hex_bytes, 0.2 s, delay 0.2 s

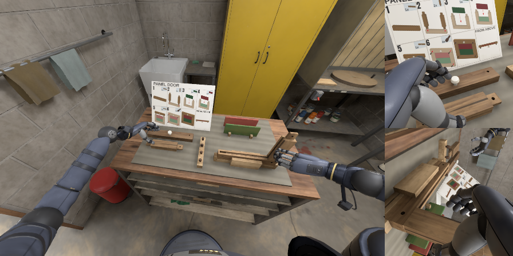R 412 498 300, 3 55 83, -100 3 2, 68, tips 15 5 124, 21 88 125, 4 88 125, -13 89 122, -27 89 109. L -203 533 459, 58 81 6, -16 19 -97, 68, tips 15 -6 125, 21 -88 126, 4 -89 125, -12 -89 122, -27 -88 110. Base. Head -5 46. Camera 676, 0 72 69, 100 0 0

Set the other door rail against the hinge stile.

78B6E17B996E80C91248380080080080080080080080080080080080080080080078E7D09518008008004B6800800800800800800800800800800800800800800800800800800800800
